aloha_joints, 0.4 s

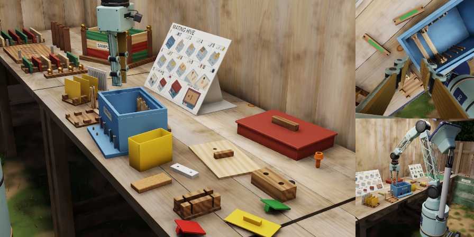R joints 28 14 124 -1 42 56, 514 -260 176, 0 -1 -100, -99 -12 0, 30. Torso joints 46. Base. Camera -807 -1092 634, 84 39 -37, 42 -91 0
[0.489, 0.245, 2.163, -0.010, 0.733, 0.970, 0.17, 0.046, 0.000, 0.000, 0.000]

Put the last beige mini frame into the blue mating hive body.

[0.431, 0.237, 2.184, -0.001, 0.722, 1.321, 0.17, 0.046, 0.000, 0.000, 0.000]
